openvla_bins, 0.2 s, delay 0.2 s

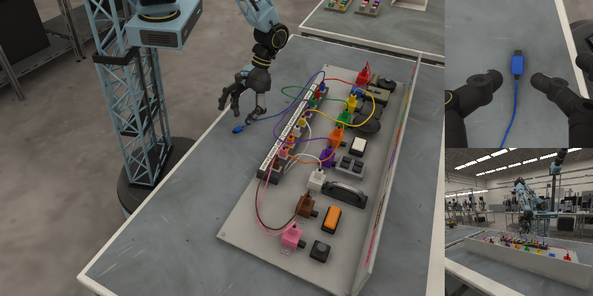R 70 -116 1150, -29 84 46, -65 -52 55, 34, tips 0 -32 176, 30 76 178, 0 25 178, -30 75 178. Base. Camera 773, 0 -72 -69

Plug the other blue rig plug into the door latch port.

127 137 135 128 128 128 48 128 127 129 128 131 126 128 132 129 128 131 126 128 128 128
